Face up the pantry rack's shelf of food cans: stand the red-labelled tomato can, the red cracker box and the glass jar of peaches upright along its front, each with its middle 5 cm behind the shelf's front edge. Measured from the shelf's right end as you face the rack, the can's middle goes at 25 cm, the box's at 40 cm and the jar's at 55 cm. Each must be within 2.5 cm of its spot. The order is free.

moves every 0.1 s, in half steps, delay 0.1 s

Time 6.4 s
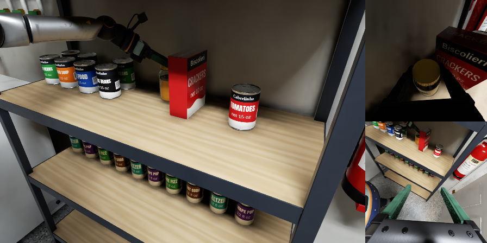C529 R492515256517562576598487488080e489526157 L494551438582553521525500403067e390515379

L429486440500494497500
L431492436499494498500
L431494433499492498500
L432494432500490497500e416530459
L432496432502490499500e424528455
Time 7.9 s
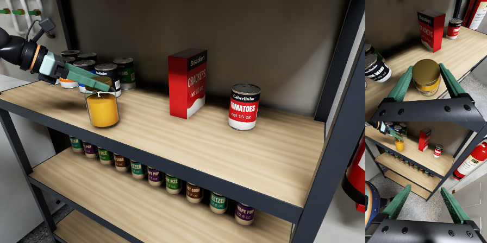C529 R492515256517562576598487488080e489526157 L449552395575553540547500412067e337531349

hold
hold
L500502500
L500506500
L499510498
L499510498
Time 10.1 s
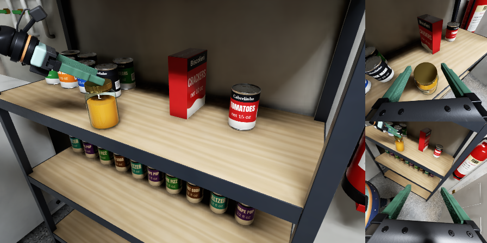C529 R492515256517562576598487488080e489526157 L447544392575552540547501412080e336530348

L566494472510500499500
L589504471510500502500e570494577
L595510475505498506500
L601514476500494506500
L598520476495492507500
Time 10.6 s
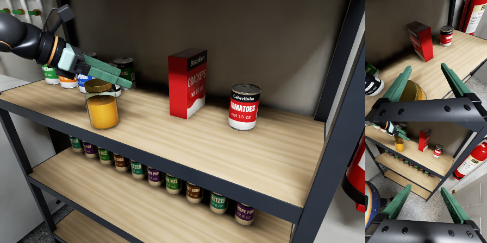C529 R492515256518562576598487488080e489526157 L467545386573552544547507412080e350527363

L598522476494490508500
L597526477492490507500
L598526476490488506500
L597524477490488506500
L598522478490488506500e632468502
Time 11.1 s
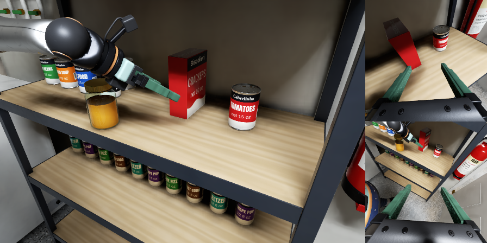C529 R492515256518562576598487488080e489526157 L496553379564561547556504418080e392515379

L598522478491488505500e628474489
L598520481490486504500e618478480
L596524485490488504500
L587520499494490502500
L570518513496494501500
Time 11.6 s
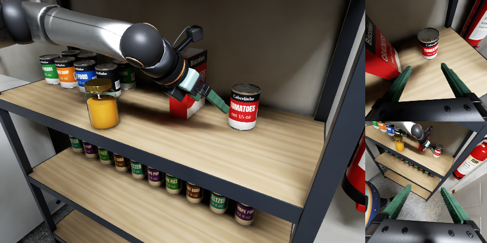C529 R492515256518562576598487488080e489526157 L520559375556567549565501424080e418510375

L548512522
L528508520
L513504512
hold
L500498500500500500500
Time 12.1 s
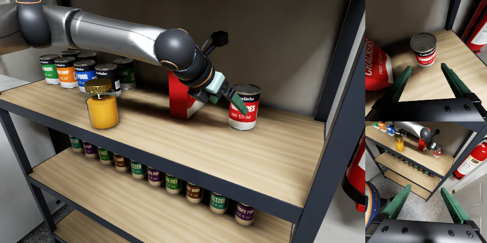C529 R492515256518562576598487488080e489526157 L530561379555568549567500425080e429511370

hold
L501500502
L512504514
L525508529
L534510536
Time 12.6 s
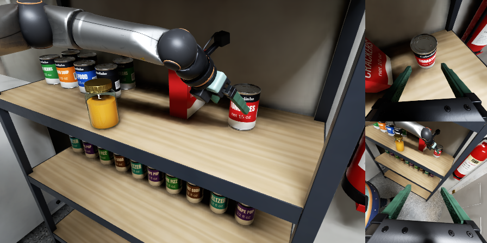C529 R492515256518562576598487488080e489526157 L531562381555568549567500426080e429511370

L540512540498500501500
L541512538
L540510537
L533510529
L525506523
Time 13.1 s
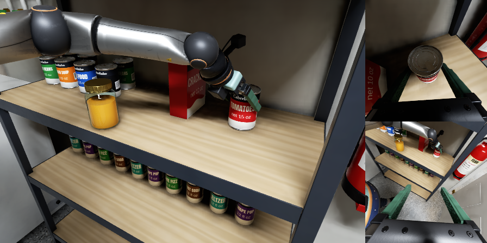C529 R492515256518562576598487488080e489526157 L542565391554569548567500426080e438514365

L513504512
hold
hold
L500498500502500499460
L500498500500500500460
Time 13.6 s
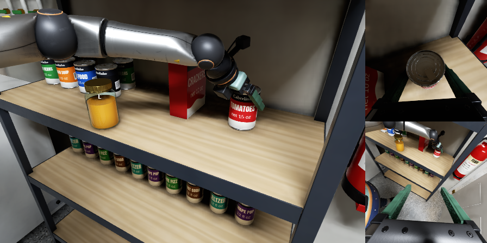C529 R492515256518562576598487488080e489526157 L544566393554568549567500426076e441515363

L500500500500500500460
L500500500500500500490
L500498500500500500490e502492499
L502488490500500500490
L502476475
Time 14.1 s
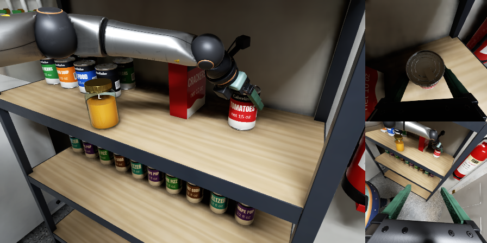C529 R492515256517562576598487488080e489526157 L544565393554569549567500426073e441514363

L498470449
L488474428
L470486423500502500500
L452492430
L436496442
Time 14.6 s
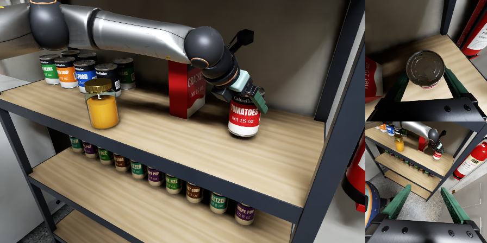C529 R492515256517562576598487488080e489526158 L540561377555569548566500425073e439511364

L427498450500502500500
L422498456e450490528
L424498458e456492522
L434502457500498500500e472500514
L442506458500496500500e481500509
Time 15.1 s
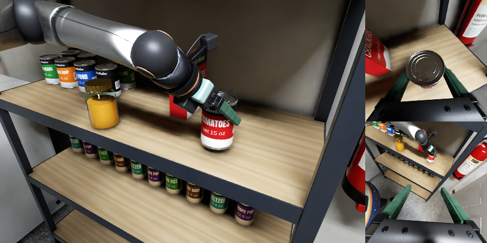C529 R492515256517562576598487488080e489526157 L521561364555568547565500424073e427509371

L457510469
L472514480
L486510491
hold
hold
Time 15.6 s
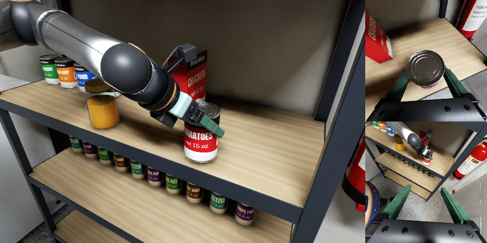C529 R492515256517562576598487488080e489526157 L512564358554569548566500425073e424510372

L500498500
L500502500
L499506498
L499508498
L499508498
L500510500
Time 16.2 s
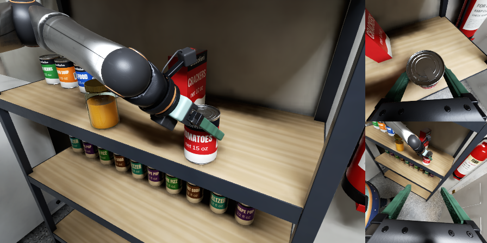C529 R492515256517562576598487488080e489526157 L512566358555568548566500425073e424511372

L499498498
hold
L500498500
hold
hold
hold
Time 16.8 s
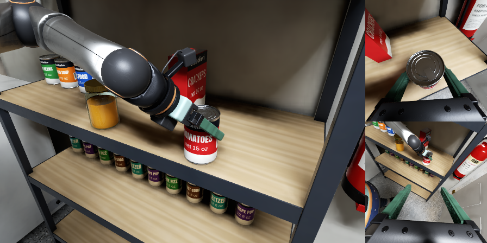C529 R492515256517562576598487488080e489526157 L512566358554569548566500425073e424511372

L500500500500500500510
hold
hold
hold
L498496501
L498476501503500497500
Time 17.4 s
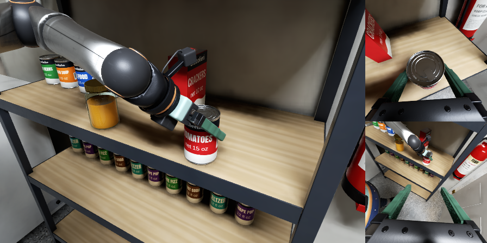C529 R492515256517562576598487488080e489526157 L512565358554569548566500425080e424511372

L500452500505500493500
L501436502508500491500
L500434500508498491500
L495446504506498492500
L488466508505498490500
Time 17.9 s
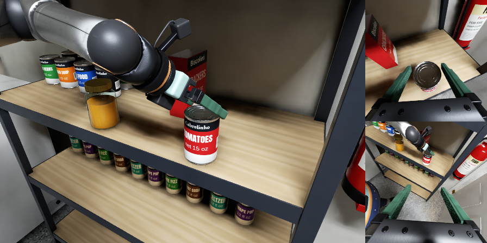C529 R492515256517562576598487488080e489526157 L512550358559561552567499426080e422508373

L472484522504494486500
L455496537504490483500e451510516
L444500557502482490500e444508517
L438500572500476500500e444506515
L439508579501474507500
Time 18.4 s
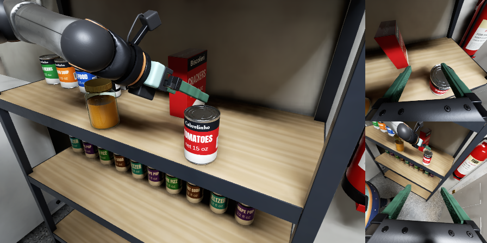C529 R492515256517562576598487488080e489526157 L502548368559555560574495433080e412509376

L445516577501476507500
L457508572499480508500
L468494567498482507500
L489490560498488504500
L506496553500494503500
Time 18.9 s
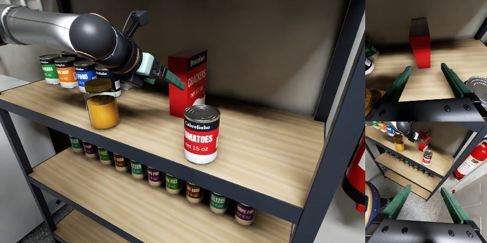C529 R492515256517562576598487488080e489526157 L490549388543558569585499448080e401512378

L513502539
L513504524
L508502512
hold
hold
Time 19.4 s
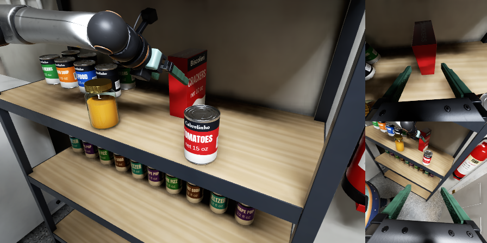C529 R492515256517562576598487488080e489526157 L493549396541558570586500449080e401512378

hold
L509506513
L518510530500502500500
L523514538
L524512543499502498500
L527510543499502498500
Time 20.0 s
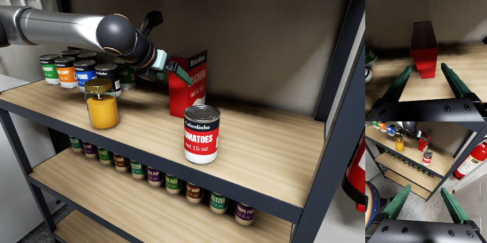C529 R492515256518562576598487488080e489526157 L496551401541559570586500449080e402512378

L527510543e519492497
L525510541
L523508538
L518508530
L513504524
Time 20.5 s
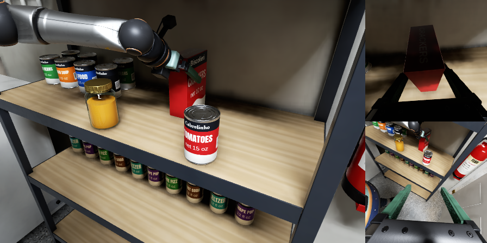C529 R492515256518562576598487488080e489526157 L503554413542559569586500448080e408512378

L508502512
hold
L500500500
hold
L498500501500500500460
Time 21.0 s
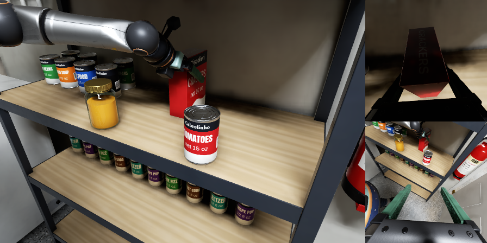C529 R492515256518562576598487488080e489526157 L505555416542559569585499448080e408512377

L500500500500500500460
L500500500500500500460
L500500500500500500460
L500500500500500500490
L500500500500500500490
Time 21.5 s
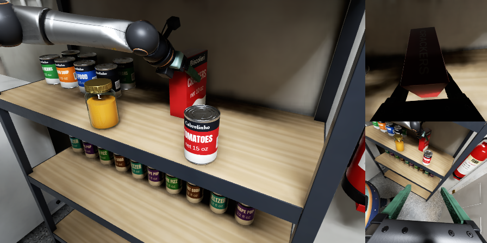C529 R492515256517562576598487488080e489526157 L505555416542559569585500448059e408512377

L499498498500500500490
L491488492500502500490
L480476483500504500500
L463472466500506500500
L448478450500508500500
L441488438
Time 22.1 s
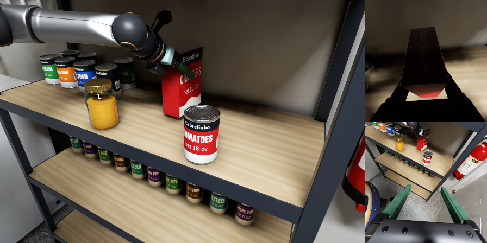C529 R492515256517562576598487488080e489526157 L497550409545559567583500444059e399512379

L442494431502504499500
L451498429502500499500
L456500425500496500500
L462500419500494500500
L469498418500492500500
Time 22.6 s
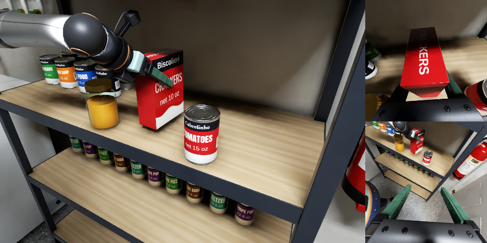C529 R492515256517562576598487488080e489526157 L484550391545559567583500444059e392514379

L473500426500492500500
L475506437500492500500e533488498
L481514453500494500500e530490498
L489514469e520496499
L495510486500498500500e508496501
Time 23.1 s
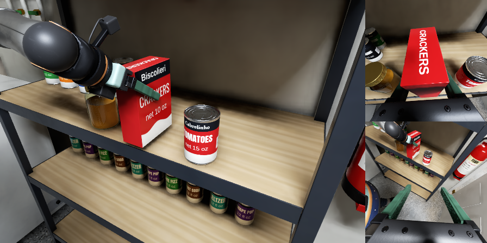C529 R492515256517562576598487488080e489526157 L478552375541559570586500450059e398512379

L499502496e507500499
hold
hold
hold
L500504500
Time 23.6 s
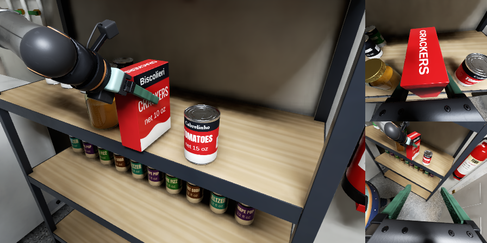C529 R492515256517562576598487488080e489526157 L477553374540559570587500450059e400512379

L500508500
L499510498
L499510498
L500498500
hold
